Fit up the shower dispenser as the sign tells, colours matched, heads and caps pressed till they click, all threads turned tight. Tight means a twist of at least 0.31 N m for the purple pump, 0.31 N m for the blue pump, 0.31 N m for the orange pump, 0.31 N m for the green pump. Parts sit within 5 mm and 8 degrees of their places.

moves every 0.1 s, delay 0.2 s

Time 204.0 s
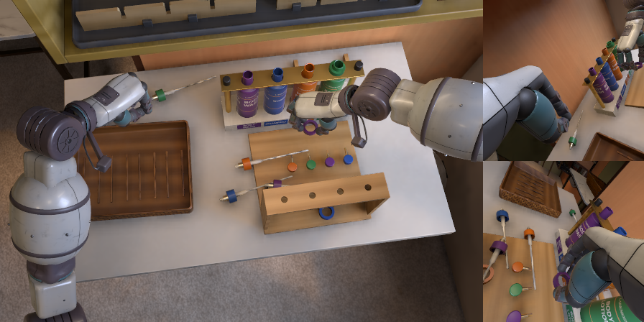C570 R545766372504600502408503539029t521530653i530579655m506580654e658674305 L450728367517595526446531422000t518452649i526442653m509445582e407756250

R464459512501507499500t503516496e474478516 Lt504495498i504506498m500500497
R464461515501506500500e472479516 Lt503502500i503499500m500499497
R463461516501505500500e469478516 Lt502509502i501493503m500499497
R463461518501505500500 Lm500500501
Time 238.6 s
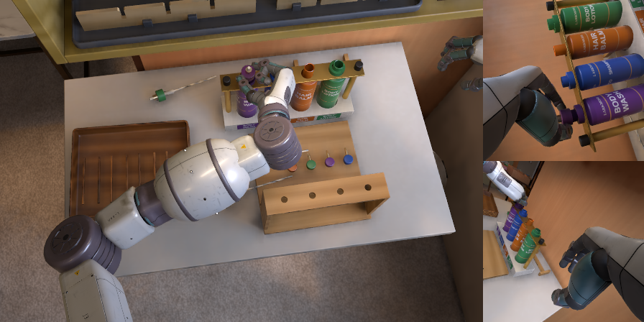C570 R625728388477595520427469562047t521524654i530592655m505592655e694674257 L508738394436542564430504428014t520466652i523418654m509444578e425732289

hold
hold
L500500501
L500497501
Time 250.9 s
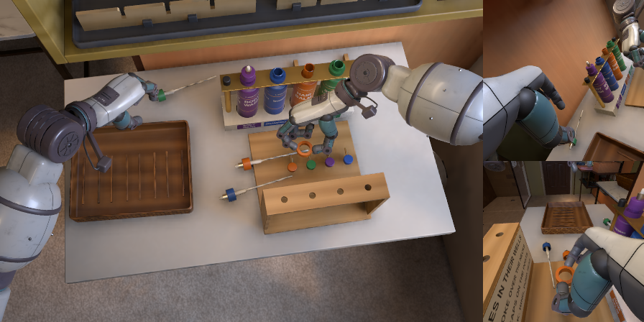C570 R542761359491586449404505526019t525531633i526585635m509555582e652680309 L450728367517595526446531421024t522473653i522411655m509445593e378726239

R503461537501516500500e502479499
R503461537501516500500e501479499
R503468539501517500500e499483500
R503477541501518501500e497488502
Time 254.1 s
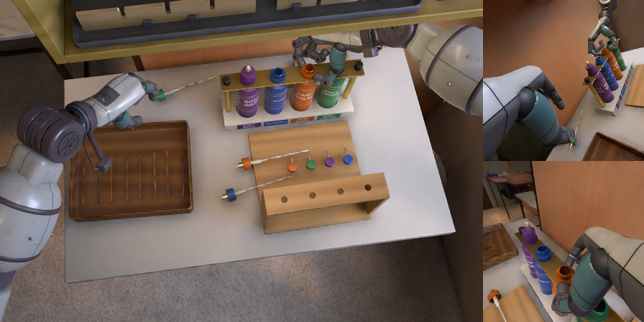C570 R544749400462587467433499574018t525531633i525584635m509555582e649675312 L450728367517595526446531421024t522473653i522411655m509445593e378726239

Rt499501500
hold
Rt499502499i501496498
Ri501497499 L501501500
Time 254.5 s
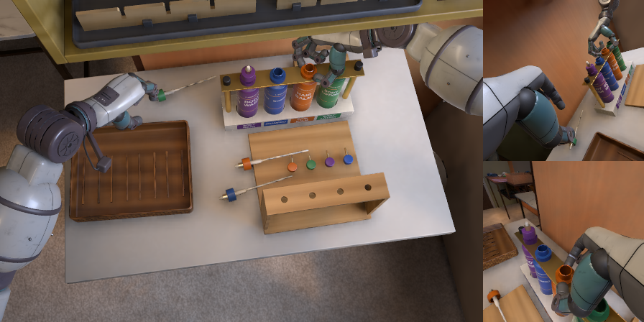C570 R544749400462587467433499574019t525531633i525584635m509555583e649675312 L450728367517595526446531421024t522473653i522411655m509445593e378726239

Rt500501500i500499500 L503504498499498498500
Rt500499500i499500500 L507509495497496497500
Ri499501500 L512516490495492495500
Rt500498500i500501500 L517524486494488492500
Ri500501500 L521530482493486491500
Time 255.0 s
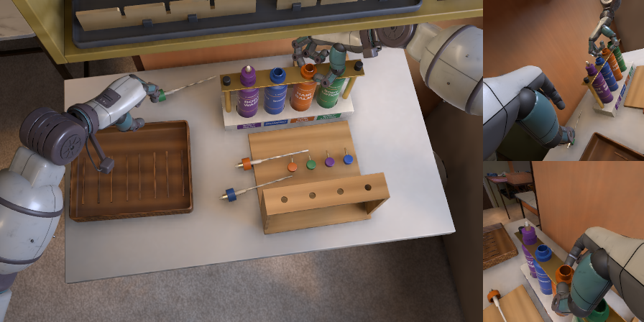C570 R544749400463587467433500574020t525530633i525585635m509555583e649675312 L452730365519595524450530419024t522473653i522411655m509445593e378727238

R500499500t500496500i500504500 L523532480493485491500
R500494500t500494500i499507500m500500503 L524534479493485491500
R500487500t499495500m500499506 L525537478493485490500
R503477500501500499500t499499500i499503500m500500507 L525538476492485490500
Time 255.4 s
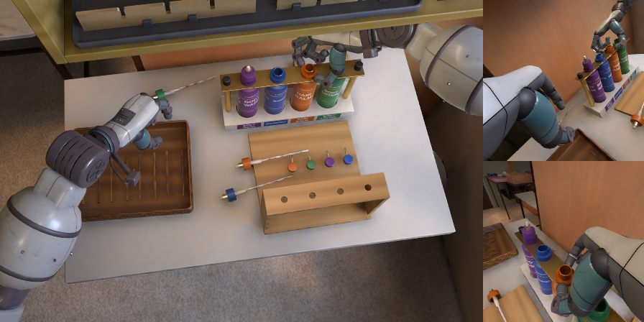C570 R544749400463587467433500574023t525528633i525587635m509555583e649675312 L459740359525595520468528409024t522473653i522411655m509445593e379733233

R509471499502500499500i500500499m500500506 L526539475492485491500
R525472496506500499500i500499500m500500504 L526539475493485491500
R541479493510499498500e533487474 L527539475493485491500
R552484492512499497500m500500501e538489468 L528537476493485491500
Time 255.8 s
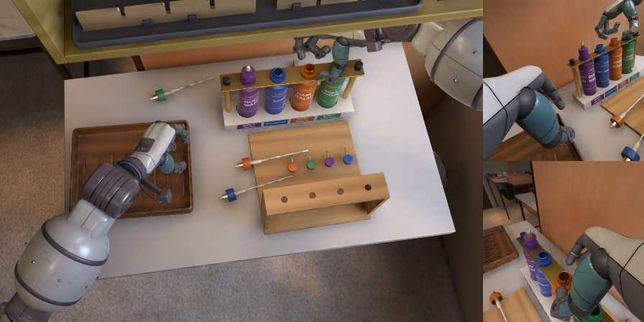C570 R546741400463587468433499575029t524524633i524592635m509555590e651671310 L470756350534592516492520402024t522473653i522411655m509445593e385745225

R554486492512499497500m500500501e537494467 L527536477492485492500
R554492491511499497500e537500464 L525536478492485492500
R553492491511499497500e535502463 L523532481493486492500
R553492490511499497500e533502462 L517523486495490494500
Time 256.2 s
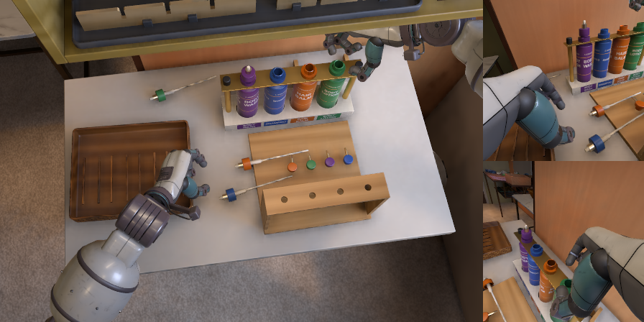C570 R567734397467593484432489573028t524524633i525591635m509554593e669667295 L482773338544588515518508402024t522473653i522411655m509445593e399763213

R554494489510498497500e529504464 L511515490497493496500
R554496489510498497500e528506462 L505508495
R554495490510499497500e526507462 L503503499
R554498489510499497500e524507462 L501502500499500500500
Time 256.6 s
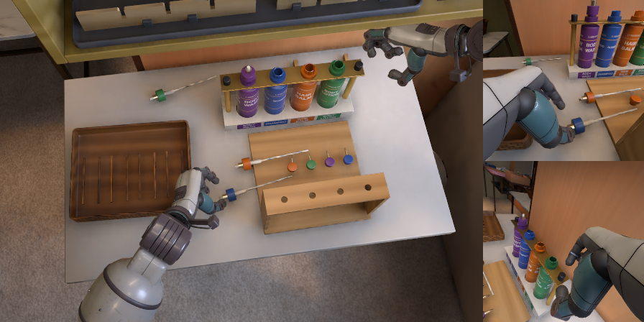C570 R586731394471596496431481570028t524524633i525591635m509554593e679668284 L488781333549586516530501405024t522473653i522411655m509445593e406769208

R553497490510499498500e521507464
R552496491509499498500e518506466
R549498491508499498500e515506469
R537498494507499498500
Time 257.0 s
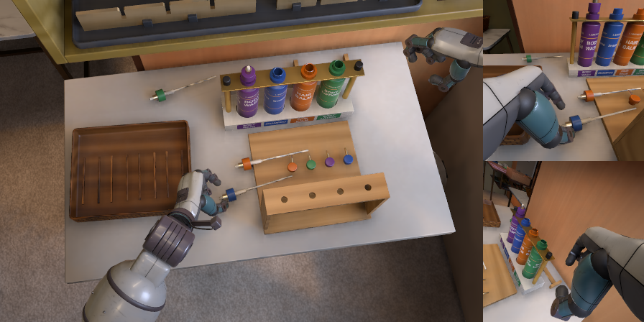C570 R611729390474596512429473565028t524524633i525591635m509554593e690671265 L489781333549585516532500405024t522473653i522411655m509445593e407770208

R524499496
R511501499502500499500
hold
R500500500
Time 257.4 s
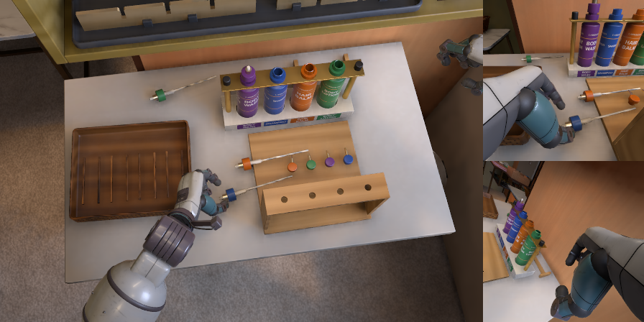C570 R625728388476595520428469562028t524524633i525591635m509554593e694673257 L489782333549585516532500405024t522473653i522411655m509445593e407770208

hold
L500500500
hold
hold
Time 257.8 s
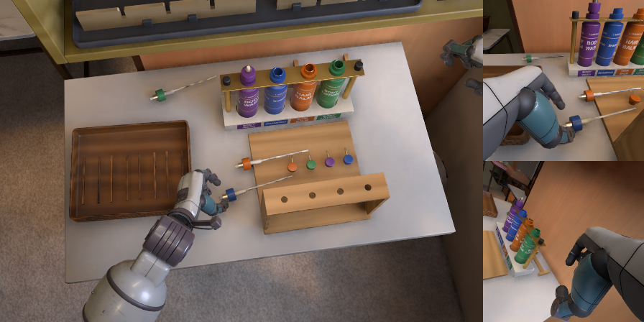C570 R625728388476595520428469561028t524524633i525591635m509554593e694673257 L489782333549585516532500405024t522473653i522411655m509445593e407770208

L503506501
L506511502
L510517502
L510517503
L509516503
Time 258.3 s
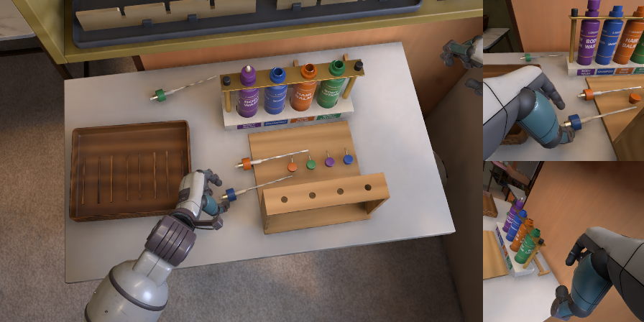C570 R625728388476595520428469562028t524524633i525591635m509554593e694673257 L490784333549585516531500405024t522473653i522411655m509445593e408771208

L507511502
L504507501
hold
hold
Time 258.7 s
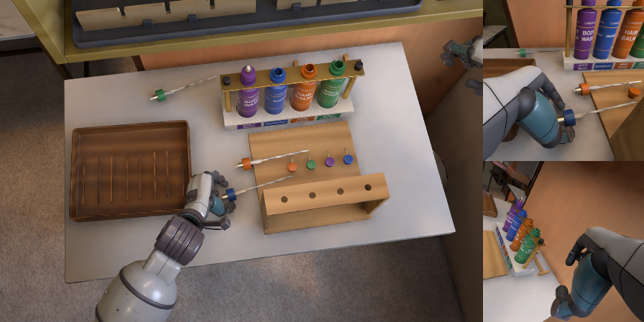C570 R625728388476595520428469562028t524524633i525591635m509554593e694673257 L494790335549586516531500405024t522473653i522411655m509445593e412774207

Lt499500500
hold
Lt499497500i500503500
Lt499495500i500504500
Li500504500
Lt499495500i500505500
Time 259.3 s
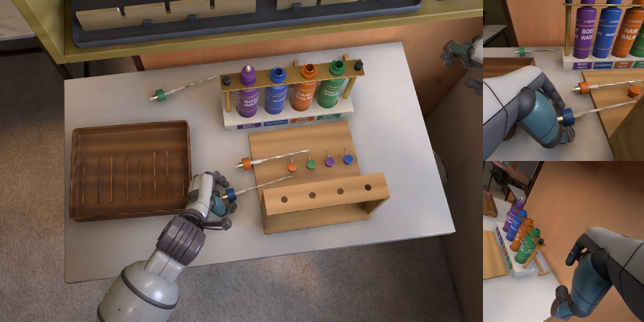C570 R625728388476595520428469562028t524524633i525591635m509554593e694673257 L494790335549585516531499405024t522473653i522412655m509445593e412774207

Lt499495500
Lt499495500i500505500
Lt499499500i500501500
Lt500493498i501506498m500501499
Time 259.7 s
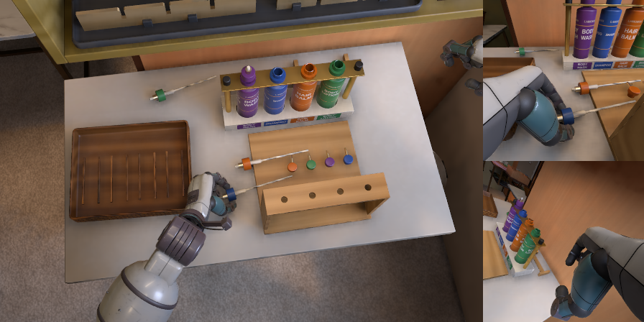C570 R625728388476595520428469562028t524524633i525591635m509554593e694673257 L494790334549585516531499405017t522469654i523417655m509445593e412774207

Lt500487497i502512497m500501496
Lt500482496i502515496
Lm500500496
Lt500483496i502516496m500500496
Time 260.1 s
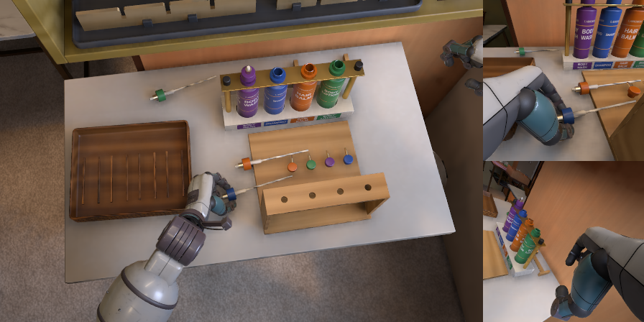C570 R625728388476595520428469562028t524524633i525591635m509554593e694673257 L494790335549585516532499405014t522467653i523419654m509446590e412774207

Lm500500496
Lm500500496
hold
L500500500m500500496
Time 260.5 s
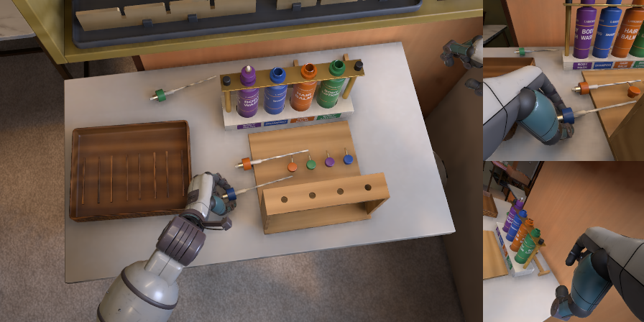C570 R625728388476595520428469562028t524524633i525591635m509554593e694673257 L494790335549585516532499405014t522467653i523419655m509446584e412774207

L500495500e496498503
L500490501
L500482501t501488497i502511497m500499498
L500478500t501493498i501507498m500499498
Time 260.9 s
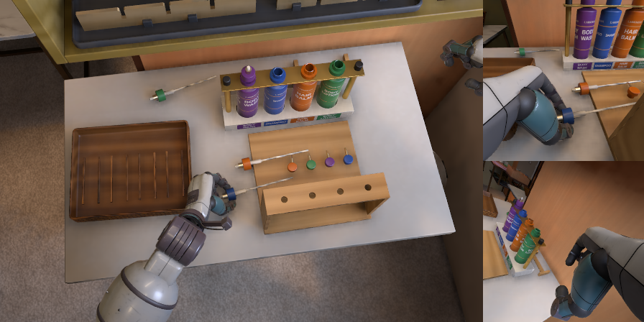C570 R625728388476595520428469562028t524524633i525591635m509554593e694673257 L494789334549586516532500405014t521467653i523419655m509446581e412774208

L500479499m500499498
L500484500m500499499
hold
L500497500
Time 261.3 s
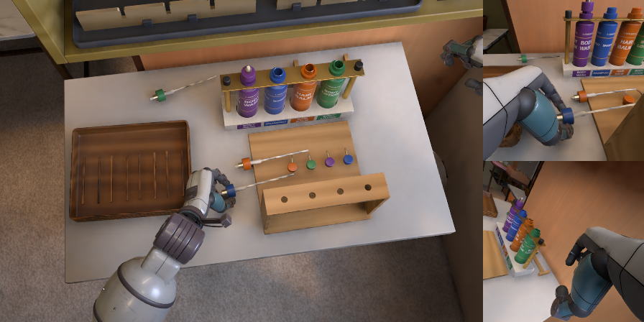C570 R625728388476595520428469562028t524524633i525591635m509554593e694673257 L494781335549586516532500405015t521467653i523419655m509444578e411772211

hold
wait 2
L502493503501501503500
L504485507502503506500
L507471514503506510500t502491498i501508498
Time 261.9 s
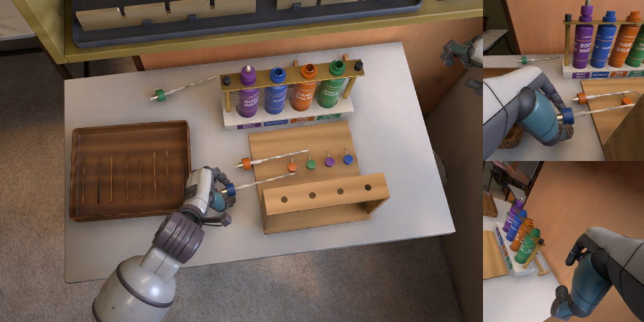C570 R625728388476595520428469562028t524524633i525591635m509554593e694673257 L494780335549586516532500405015t521467653i523419655m509444578e411772213

L509461518503508513500t502492499i501507499
L511452521504509516500i501508498e500482561
L512452521504509517500e502478563
L513451521505510517500t501491498i501510498e504476563
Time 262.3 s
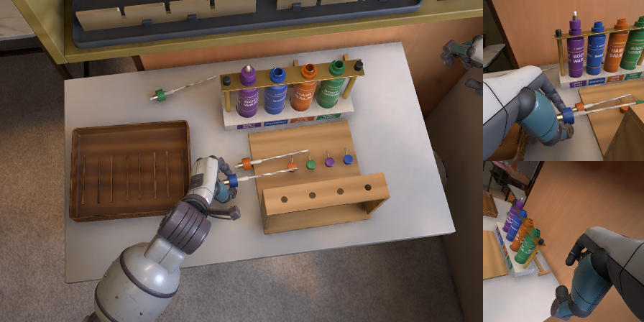C570 R625728388476595520428469562028t524524633i525591635m509554593e694673257 L496770339539590516524507403015t522467653i523419655m509444578e411770224

R500500500 L513451521505510517500t501492498i501507498e508474561
L514451521504510517500e510471560
L514450523504509517500e512466559
L516451523504509517500e514464558
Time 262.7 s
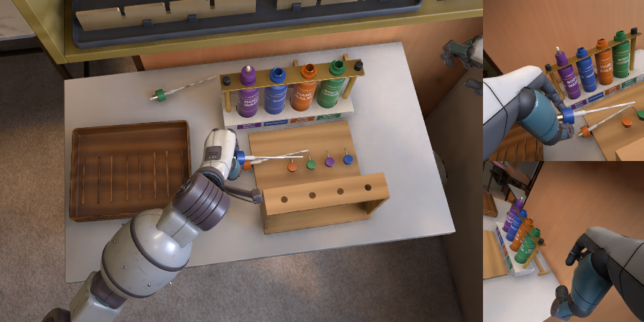C570 R625729388476595520428469562028t524524633i525591635m509554593e694673257 L501748349516597519506518402015t523467653i523419655m509444578e414757256

L517451524505510517500e516462555
L519451525505510517500e518459553
L520451525505509517500e519456550
L520453525505509517500
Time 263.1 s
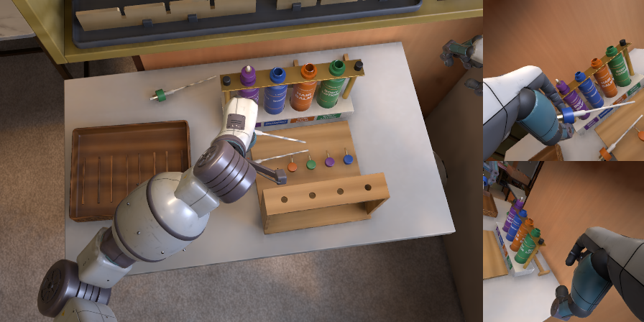C570 R625729388476595520428469562028t524524633i525591635m509554593e694673257 L505731357498597523491523403015t523467653i523418654m509444578e418746273

L520456525504509517500
L519462525504509517500t500491498i501510498
L518468525505509517500t501489498i502511498
L516475525505509517500t501488497i502513497
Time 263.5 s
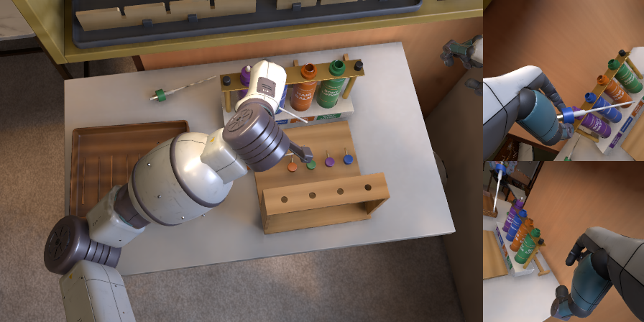C570 R625728388476595520428469562028t524524633i525591635m509554593e694673257 L512712368478593531472524407015t523467653i523418654m509444578e426728292

L515479525505509517500t501486497i502514496
L514483524504509517500t501485496i502516495
L513486524505509517500t501484496
L512489524505509517500
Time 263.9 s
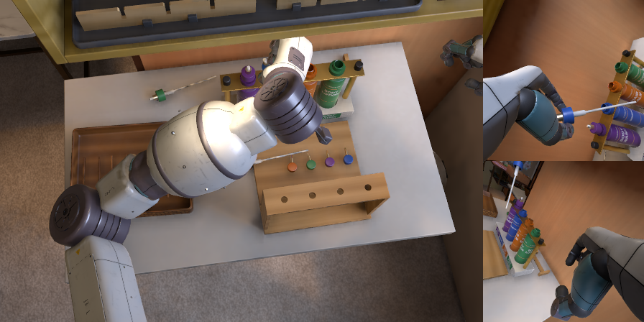C570 R625728388476595520428469562028t524524633i525591635m509554593e694673257 L519699380459581541454520414014t523466653i523419655m509444578e434711304

L512492523504509517500e507475510
L511493523504509517500
L510494521504508516500
L508497516503507512500
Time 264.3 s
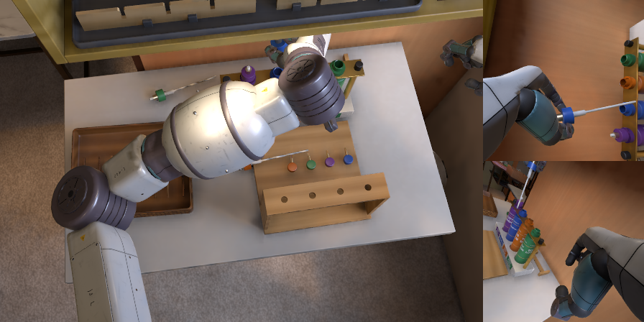C570 R625728388476595520428469562028t524524633i525591635m509554593e694673257 L523695389447569550441512420014t522466653i523419654m509444578e437703307

L505498511502505507500
L502499505501503503500t501486496i502514496
L500500502501501501500t501491498i501509498
Lt501493499i501507499
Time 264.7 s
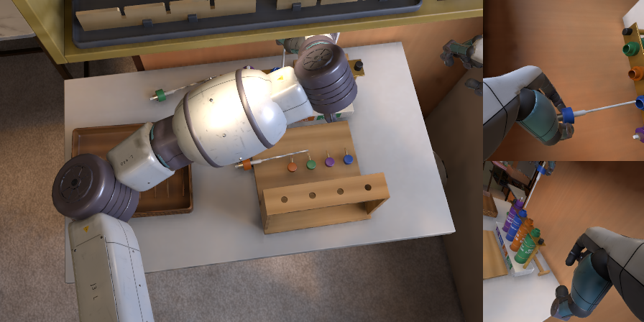C570 R625728388476595520428469562028t524524633i525591635m509554593e694673257 L526692396441557557433504426014t522466653i523419654m509444578e440697310

hold
Lt500493499
hold
hold
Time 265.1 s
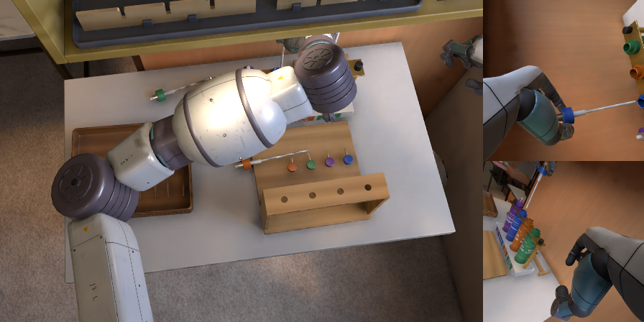C570 R625728388476595520428469562028t524524633i525591635m509554593e694673257 L526692397441556558432504427015t523467653i523418655m509444578e439697309

L499503501499500502500
L499507502498500503500
L500512502
L501516501
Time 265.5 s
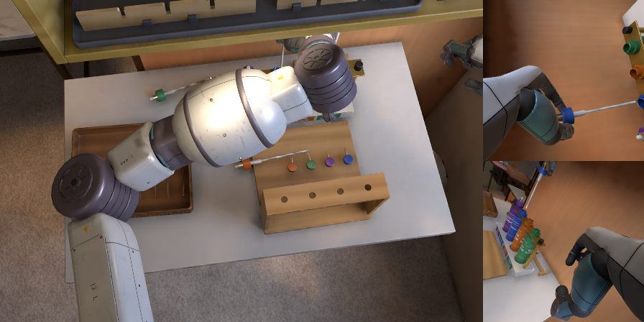C570 R625728388476595520428469562028t524524633i525591635m509554593e694673257 L526692397440555558432503427015t522467653i523419655m509444578e440697310

L500523500
L500531499e496514495
L500538499
L500542500
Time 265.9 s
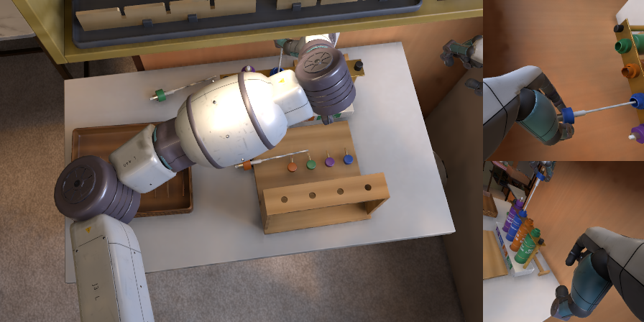C570 R625728388476595520428469562028t524524633i525591635m509554593e694673257 L526699397439555557432501427015t522467653i523419655m509444578e440700309

L500545500
L500544500
L500543500e498519492
L500541500e498517493
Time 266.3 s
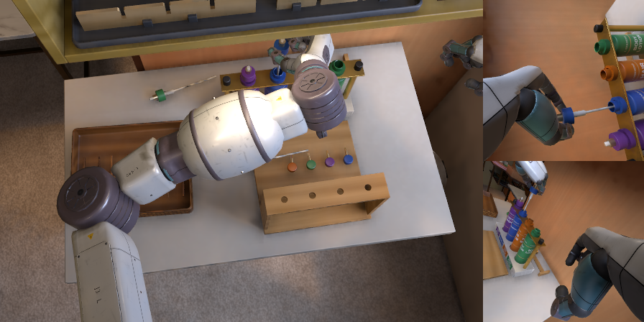C570 R625728388476595520428469562028t524524633i525591635m509554593e694673257 L526715397439555557432501427015t522467653i523419655m509444578e438708306

L500532500
L500523499
L500510500
hold
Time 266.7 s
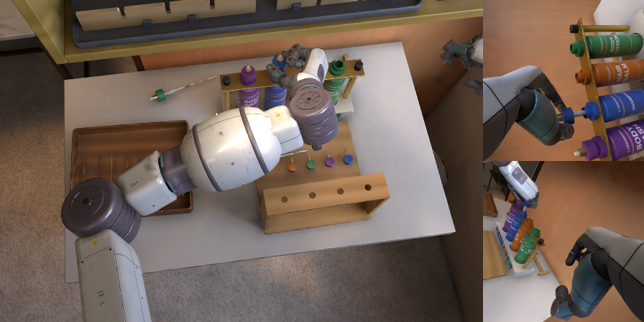C570 R625729388476595520428469562028t524524633i525591635m509554593e694673257 L526731397439555557432501427015t522467653i523419655m509444578e438716303

L500501500
hold
hold
L500503500
L500506500
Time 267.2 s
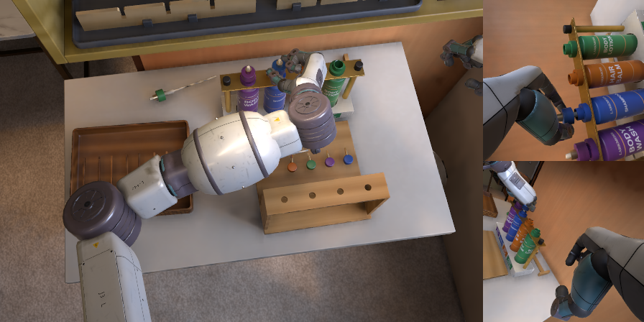C570 R625728388476595520428469562028t524524633i525591635m509554593e694673257 L526734397439555557432501427015t522467653i523419655m509444578e437718302

L500509500500500501500
L500508500
L500507500
L500506500
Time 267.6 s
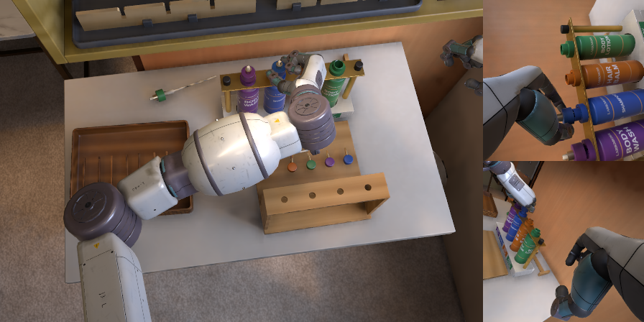C570 R625728388476595520428469562028t524524633i525591635m509554593e694673257 L526736397439555557432501427015t522467653i523419655m509444578e438719302

hold
hold
hold
L500501500t501495499i501506499
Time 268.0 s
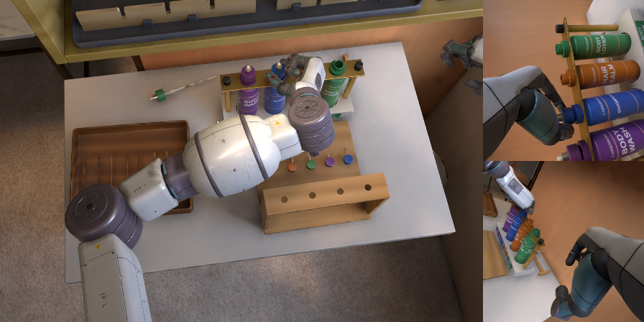C570 R625728388476595520428469562028t524524633i525591635m509554593e694673257 L526739397439554557432501427015t522467653i523419655m509444578e438720301

Lt500498500i500502500
Lt500501500i500499500
hold
Lt500501500i500499500
Lt500501500
Lt501503500i500497500
Lt500506500i499494500m500501504
Lt499504500m500502508
Lm500502509
Lm499500509
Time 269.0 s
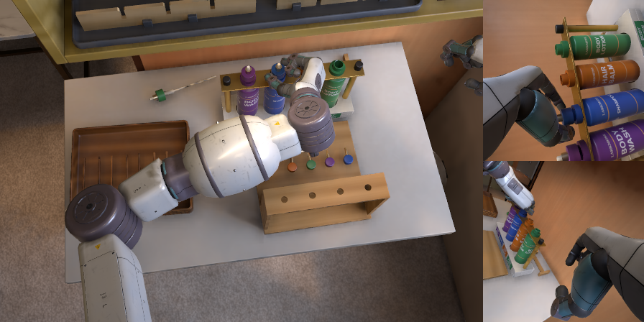C570 R625728388476595520428469562028t524524633i525591635m509554593e694673257 L526739397439554557432501427022t522472654i522414655m509444579e438720301

Lt500499500
Lm500500503
Lm500500502
hold
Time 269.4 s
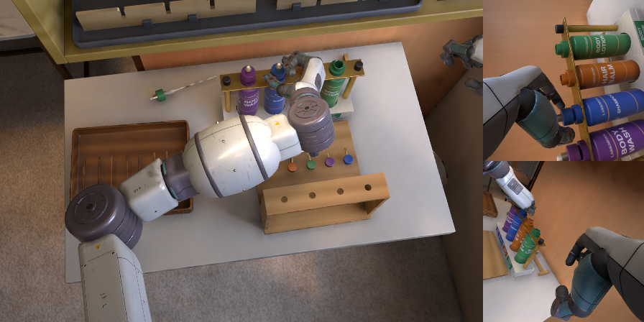C570 R625728388476595520428469562028t524524633i525591635m509554593e694673257 L526739397439554557432501427025t521474654i522410655m508446590e438720301

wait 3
L500499500
L500493500
L500486500500501500500
L499478498499505499500e490486502
L498475497498510499500
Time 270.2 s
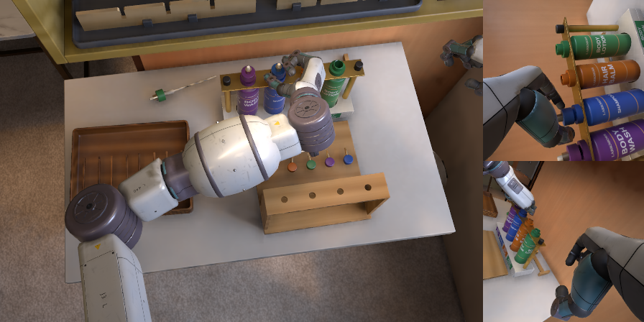C570 R625728388476595520428469562028t524524633i525591635m509554593e694673257 L526738397439554557432501427024t521473654i522410655m508446592e438720301

L496479497498515498500
L496488496497518498500
L495494496497520498500
L496495496497520498500
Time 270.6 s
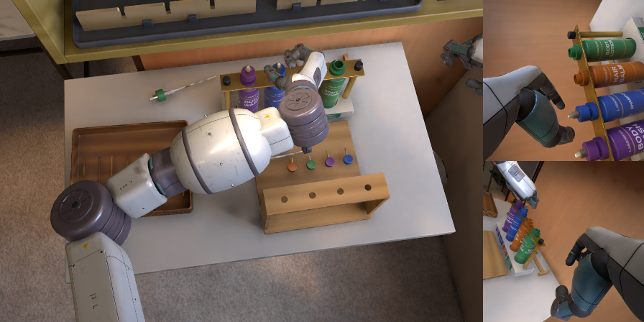C570 R625728388476595520428469562028t524524633i525591635m509554593e694673257 L526729396449557565421500438024t521473654i522410655m508446592e428714300

L496497495497520497500
L495498494496520497500e469485486
L494499492496520498500e469482486
L493500491496520498500e471482486
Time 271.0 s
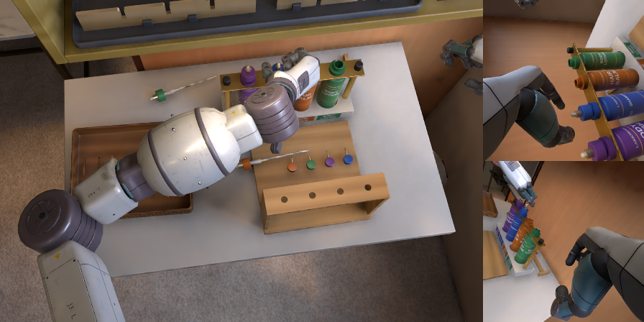C570 R625728388476595520428469562028t524524633i525591635m509554593e694673257 L525727394470560574408500462024t521473654i522410655m508446592e416710295

L493503488496520497500e471483485
L492504486496520497500
L491506482496520498500
L490506480496520498500
